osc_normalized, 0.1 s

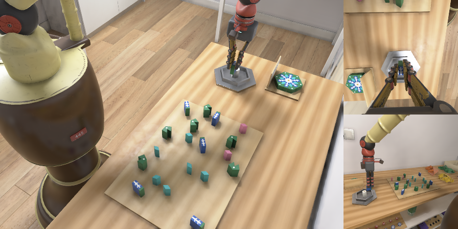R 405 588 103, -2 0 -100, -97 -25 2, 13. Camera 855 -209 773, -47 48 -74, 71 70 1

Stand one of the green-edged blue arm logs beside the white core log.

[0.002, 0.003, -0.016, 0.000, 0.000, 0.000, 0.99]
